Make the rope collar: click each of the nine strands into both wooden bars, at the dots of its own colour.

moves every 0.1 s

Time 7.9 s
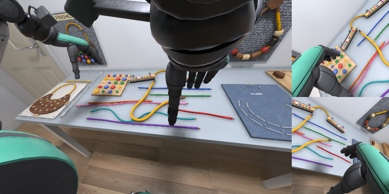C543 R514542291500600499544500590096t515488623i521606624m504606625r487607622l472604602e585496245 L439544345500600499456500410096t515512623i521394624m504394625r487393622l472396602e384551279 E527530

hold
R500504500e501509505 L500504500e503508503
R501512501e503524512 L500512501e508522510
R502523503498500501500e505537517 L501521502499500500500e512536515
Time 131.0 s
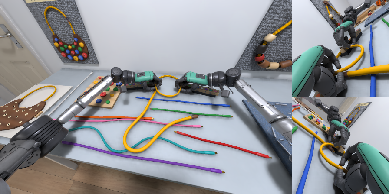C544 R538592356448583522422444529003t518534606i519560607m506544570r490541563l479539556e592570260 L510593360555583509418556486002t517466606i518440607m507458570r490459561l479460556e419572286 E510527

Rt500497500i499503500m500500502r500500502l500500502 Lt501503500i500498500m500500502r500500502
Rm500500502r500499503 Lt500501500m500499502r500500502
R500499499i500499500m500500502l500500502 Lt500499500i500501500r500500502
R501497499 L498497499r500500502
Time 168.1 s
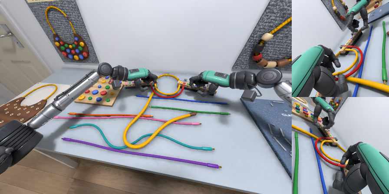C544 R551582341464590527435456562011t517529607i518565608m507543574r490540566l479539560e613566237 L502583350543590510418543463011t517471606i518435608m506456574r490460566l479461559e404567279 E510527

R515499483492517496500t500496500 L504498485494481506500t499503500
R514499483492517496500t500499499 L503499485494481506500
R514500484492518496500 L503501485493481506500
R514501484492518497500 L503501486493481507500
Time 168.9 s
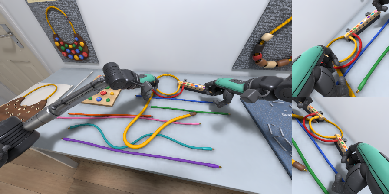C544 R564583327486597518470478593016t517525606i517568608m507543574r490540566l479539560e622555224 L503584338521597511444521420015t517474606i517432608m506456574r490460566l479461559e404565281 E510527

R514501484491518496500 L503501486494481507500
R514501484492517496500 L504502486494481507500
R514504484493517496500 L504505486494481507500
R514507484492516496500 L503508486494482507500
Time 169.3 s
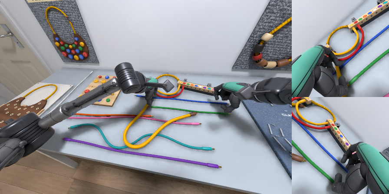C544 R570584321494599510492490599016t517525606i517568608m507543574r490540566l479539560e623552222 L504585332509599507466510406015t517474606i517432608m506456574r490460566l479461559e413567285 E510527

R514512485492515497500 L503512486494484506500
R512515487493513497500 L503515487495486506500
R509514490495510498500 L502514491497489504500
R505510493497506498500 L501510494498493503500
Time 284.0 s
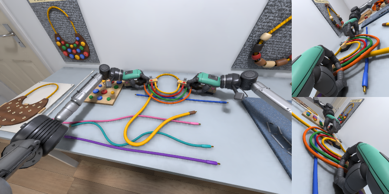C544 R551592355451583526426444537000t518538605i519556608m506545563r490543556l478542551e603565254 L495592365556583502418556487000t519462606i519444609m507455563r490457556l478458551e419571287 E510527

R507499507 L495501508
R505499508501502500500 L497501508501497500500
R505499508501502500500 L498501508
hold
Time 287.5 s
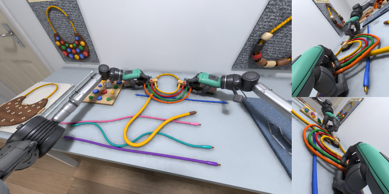C544 R551592354453583531426444537007t518532606i518563608m506544570r490541562l478540555e604566251 L495592365556583506418556487006t517468606i518438608m507457574r490460565l479461559e417571285 E510527

R502495497r500500502l501499504 L497495498
R503489492r500500502e509493493 L494489494
R503484487m500500501r500500502 L493484490
R504480483499503499500r500499501 L492481485501501502500
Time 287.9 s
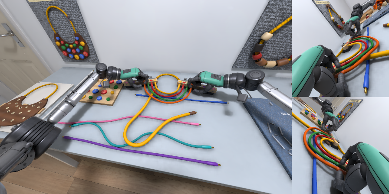C544 R552588352453583531426444537007t518531606i518563608m506543574r490541565l479539559e607564248 L493588363556583506418556487006t517468606i518438608m507457574r490460566l479461559e414571284 E510527

R505481481497506499500r500499501 L494482481501503503500
R509486482494511498500 L496486482501506505500
R512491486492514498500t500497500i500502500 L498492485501508507500t500503500i500497500
R514495489492517497500t499493501i499506499 L499495488501509509500t499507502i499494500
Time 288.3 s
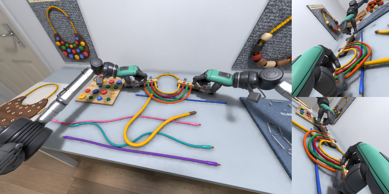C544 R556583345460586531430449551007t518531606i518563608m506543574r490540566l479539559e615558240 L491583356550586504414551493007t517468606i518437608m507457574r490460566l479461559e410568283 E510527

R515496491491518497500t499494501 L500497489502509509500t499506501
R515497492491519497500t499497500 L500497489502509509500t500504500
R515498492491519497500t500499499i500501500 L500498489502510509500
R515499492491518497500 L500497489502510509500
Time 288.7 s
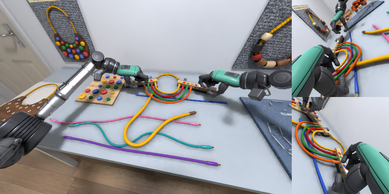C544 R562582341472591529444460572015t517526607i517568607m506543574r490540566l479539559e620550233 L490582351539592500408539506015t517474606i517432608m507457574r490460566l479461559e410565285 E510527

R515500492491518497500 L500497490502510509500
R515501492490519496500 L500497490502509509500
R515501492490519496500 L500497489502509509500
R515502492490519497500 L500497489502509509500
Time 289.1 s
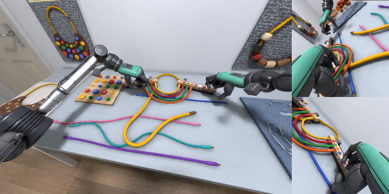C544 R569582338483596523463473589016t517525606i517568607m506543574r490540566l479539559e622546230 L489582347527596499406527519015t517475606i517432608m507457574r490460566l479461559e412562288 E510527

R515502492491519497500 L500497489502510510500
R514502492491519496500 L500497490502510510500
R515502492491518496500e500494503 L500497490502509509500
R514505492491518497500 L499499489501509509500
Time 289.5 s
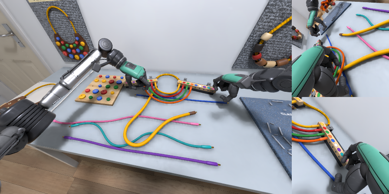C544 R575584334493599513487486598016t517525606i517568607m506543574r490540566l479539559e623544229 L489581343514599499407514533015t517475606i517432608m507457574r490460566l479461559e414558290 E510527

R515507492491518497500 L499501489501509509500
R513512493491516497500 L500503490501508508500
R512515494493514497500 L500505491502507507500
R509514495495510498500 L500506493501505505500
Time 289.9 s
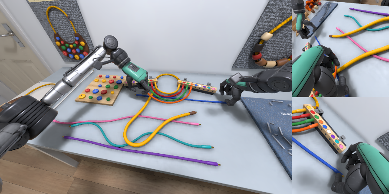C544 R581588331498600503509497600016t517525606i517568607m506543574r490540566l479539559e622544231 L488582339503600500410503543015t517475606i517432608m507457574r490460566l479461559e416556292 E510527

R506510496497506498500 L500505495501503503500
R503505498498503499500 L500503498500502501500
hold
hold
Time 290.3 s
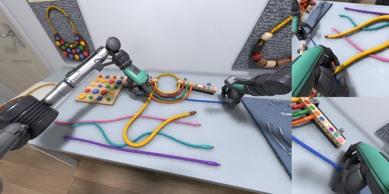C544 R583591330500600500515500599016t517525606i517568607m506543574r490540566l479539559e622545232 L488583338500600500412500547015t517475606i517432608m507457574r490460566l479461559e417557292 E510527

hold
R500500502t500505500i500495500 L504503497t500499500i500502500
R500501503 L509508495t500494498i501506498m500500499r500500499l500500499e500502500
R500503506500501500500 L514515491t500498499i500502499m499500500r499500500l500501500e501505499
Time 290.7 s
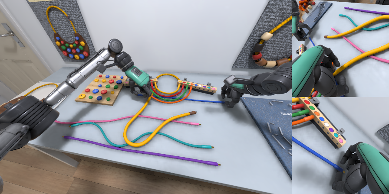C544 R583591331500600500515500599010t517529606i518564608m506543574r490540566l479539559e622545232 L490585337500600500411500546011t517472605i518435607m507457573r490460565l479461559e417557292 E510527

R501505507t500501499i500498499 L517518490t501493498i501506498m500500498r500500498l500500498
R501506507500501500500t500498500i500499500 L516519490500499500500t500502501i500498501m500500501r500500501l500500501
R500509504500501500500t500499500i500498500 L512518493
R499512502t500505498i501493497m500500498r500500498l500501498 L507516496
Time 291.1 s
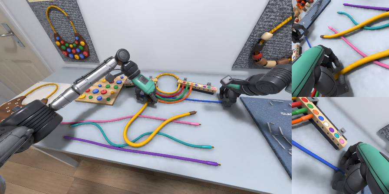C544 R583594334500600500517500599009t517529606i518563607m506543574r490540566l479539559e621546234 L496593333500600500411500546012t517472606i518434607m506457574r490460566l478461560e418560291 E510527

R500513500t500501500i500499500m499500500r499500500l500500501 L502514499
R501511500t500500501i499502501m500500501r500500501l500500501 L500510500
R501508500i499504502r500500501 L500507500
Ri499504502 L500503500
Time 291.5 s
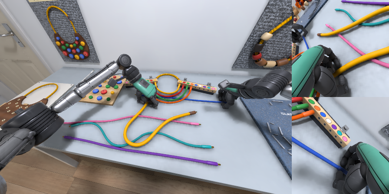C544 R583597334500600500517500599006t517531605i518561606m506543574r490540566l479539560e621548235 L497597333500600500411500546013t517473606i518434607m506457574r490460566l478461560e419562291 E510527

Ri499504502 L500502500
Ri499504502
Rt500504501i500497502 Lt500495500i500505500
hold
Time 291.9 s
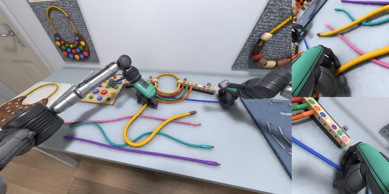C544 R583597334500600501517499599005t517532606i518561607m507543575r490540566l479539560e621548235 L496597333500600500411500546010t517471606i518436608m506457574r490460566l478461560e418563290 E510527

Li500505500
Rt500503500i500496501 Lt500498500i500505500
Ri500496501 Li500505500
Rt500502500 Lt500498500i500505500
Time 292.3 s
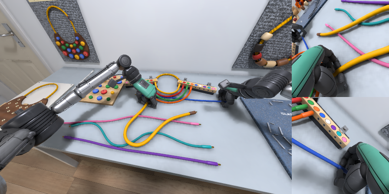C544 R583597334500600501517499599000t517535606i518558607m507543575r490540566l479539560e620548234 L496597333500600500411500546003t517467606i518442608m506457574r490460566l478461560e418563290 E510527

Rt500500499i500499499 Lt500497500i500505500
Rt501505497i501494497m500500497r500500498l500500498 Lt500496500i501505500
Rt501510494i502490494r500500497l501500497 Lt500499500i500502499
Rt502511494i502489495m500500497r500500497 Lt501494497i501507496m500500499r500500499l500500499
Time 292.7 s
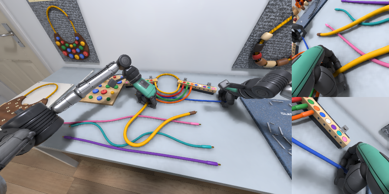C544 R583597334500600501517499599000t518537605i519557606m507543572r490540564l479539558e620548234 L496597333500600500411500546003t517468607i518442609m506457574r490460566l478461560e418563290 E510527

Rt501511494i502489495m500500497r500500497l501501497 Lt502488493i503512492m500500497r500500497l501500497
Rt501511495m500500497r500500497 Lt502484491i503515490
Rm500500497r500500497l500500498 Lm500500497r500500497l501499497
Ri502488494m500500497r500500497l500500498 Lt501486493i497513492m500500497r500500497l501499497
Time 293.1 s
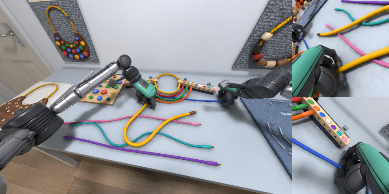C544 R583597334500600501517499599000t518538604i519557606m507544568r490540560l479540555e620548234 L496597333500600500411500546000t518466605i521444607m506457571r490460563l479460556e418563290 E510527

Rm500500497l500500498 Lm500500497r500500497
Rm500500497r500501497l500501498 Lm500500497r500500497l500500498
Lm500500497r500500497l500500498
Rt502511494m500500497l500501498 Lm500500497l500500498
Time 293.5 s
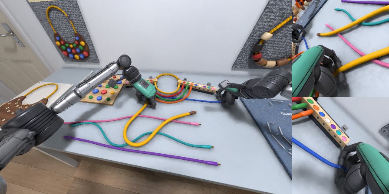C544 R583597334500600501517499599000t517538605i523556606m507544565r490541558l479541553e620548234 L496597333500600500411500546000t518466605i520444608m507457567r490460559l479460554e418563290 E510527

Rm500501498r499501499 Lm500500497r500499497l500499498
Lm500500497l500499498
Lm500499498
Rm500501499r500501499l500501499 Lr499499499l500499499
Lm500499499
Lm500499499r499498499
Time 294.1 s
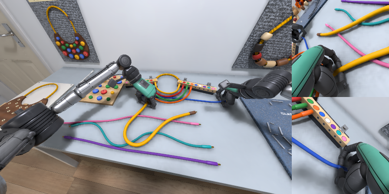C544 R583597334500600501517499599000t517538605i523556606m507545563r490542556l478542551e620548234 L496597333500600500411500546001t518466605i520444608m507456563r490458556l478458551e418563290 E510527

hold
hold
hold
hold
R498503499 L500496500
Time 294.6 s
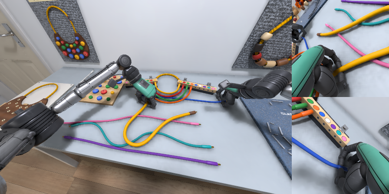C544 R583597334500600501517499599000t517538605i523556606m507545562r490542556l478542551e620548234 L496597333500600500411500546001t518466605i520444608m506455562r490457556l478458551e418563290 E510527

R499501499 L500492500
R501496498 L500491501
R505492497500499500500 L500492500
R514488496502499500500
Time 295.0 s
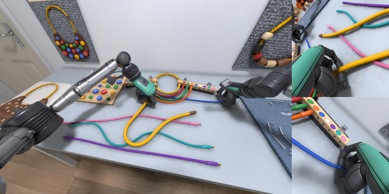C544 R584596333500600500516500599000t517538605i523556607m507545562r490542556l478542551e621547233 L496594333500600500411500546001t518466605i520444608m506455562r490457556l478458551e418561290 E510527

R524487494502499499500
R533488491503498499500 L500500500
R539489490503497500500 L500500500
R542490489504497500500
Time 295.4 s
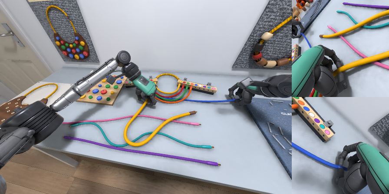C544 R596591331501600504514496599000t517538605i523556607m507545562r490542556l478542551e624544225 L496594333500600500411500546001t518466605i520444608m506455562r490457556l478458551e418561291 E510527

R543490489504498500500
R542489489504498499500
R542488489503497500500
R541487489503496500500
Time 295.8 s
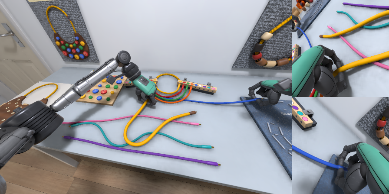C544 R613587327501600509510491599000t517538605i523556607m507545562r490542556l478542551e626539214 L496594333500600500411500546001t518466605i520444608m506455562r490457556l478458551e418561291 E510527

R541485489504496500500
R540483489504495500500 L500503500
R539482489504495500500 L500507500
R539482489503495500500 L500509500
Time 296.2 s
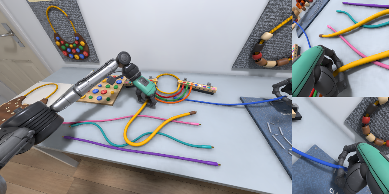C544 R629580323500599514504486599000t517538605i523556607m507545562r490542556l478542551e626536207 L496595333500600500411500546001t518466605i520444608m506455562r490457556l478458551e418562290 E510527

R539483489503495499500 L500508500
R537483489503495499500 Lt500491496i500508495m500501503r500501502l500501501
R532485491503496500500 Lt500501499i499497498m500502507r500501504l500501503
R523489493502497500500 L500500499t499507502i497490500m500500508r501503507l501503506
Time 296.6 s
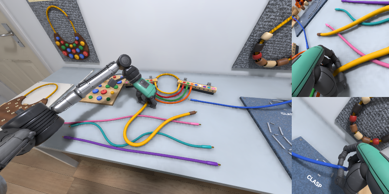C544 R644574319499598519497481598000t517538605i523556607m507545562r490542556l478542551e626534205 L496597333500600500411500546002t518466605i519442607m506456565r490458558l478459552e418563290 E510527

R515493496501498500500 Lt499509501i498489500m500499507r500502508l501502507
R507496498 Lm500500506
Lt500502500i500498500
L500497500t500501500i500499500l500500501
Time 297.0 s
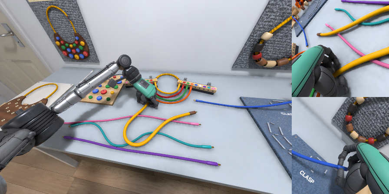C544 R648572318499598520496480598000t517538605i523556607m507545562r490542556l478542551e626534205 L496597333500600500411500546015t517474606i517432608m507456574r490460565l479461559e418563290 E510527

L500493500
L501487500
L504482500500498500500
L509478500500495500500
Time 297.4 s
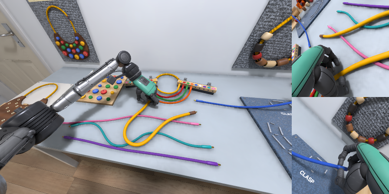C544 R648572318499598519496481598000t517538605i523556607m507545562r490542556l478542551e626534205 L497593333500600500411500545016t517475606i517431608m506457574r490460566l478461559e419561291 E510527

L514476499500491500500
L519479499500487500500e503491504
L522484499500484500500
L522491499500481500500
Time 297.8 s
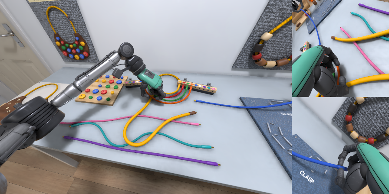C544 R648572318499598519496481598000t517538605i523556607m507545562r490542556l478542551e626534205 L504585333500600500404500529016t517475606i517431608m506457574r490460566l478461559e420558293 E510527

L522497499500480500500
L521500499500479500500
L520499500500479500500
L520499499500479499500
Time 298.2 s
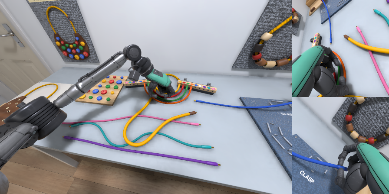C544 R648572318499598519496481598000t517538605i523556607m507545562r490542556l478542551e626534205 L513584333499600500400499501016t517475606i517431608m506457574r490460566l478461559e422559293 E510527

L521499499501479499500
L521500499501479500500
L521499500500479500500
L520499499500479500500
